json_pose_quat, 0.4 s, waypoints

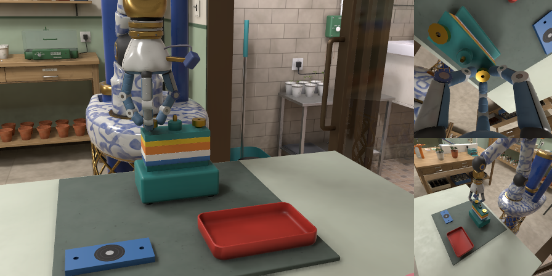R 453 -35 160, 0 0 -100, 31 -95 0, 27, tips 0 -22 146, 19 10 146, -18 11 145. Base. Camera 1204 -159 365, -91 29 -30, 30 95 1
{"arm": {"position": [0.453, -0.035, 0.160], "rotation": [0.000, -0.988, -0.155, -0.001], "gripper": 0.027, "thumb": [0.000, -0.022, 0.146], "index": [0.019, 0.010, 0.146], "middle": [-0.018, 0.011, 0.145]}, "base": [0.000, 0.000, 0.000]}

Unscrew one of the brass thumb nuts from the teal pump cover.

{"arm": {"position": [0.454, -0.034, 0.159], "rotation": [0.004, -0.947, 0.321, 0.001], "gripper": 0.029, "thumb": [0.000, -0.023, 0.147], "index": [0.020, 0.011, 0.146], "middle": [-0.020, 0.012, 0.146]}, "base": [0.000, 0.000, 0.001]}
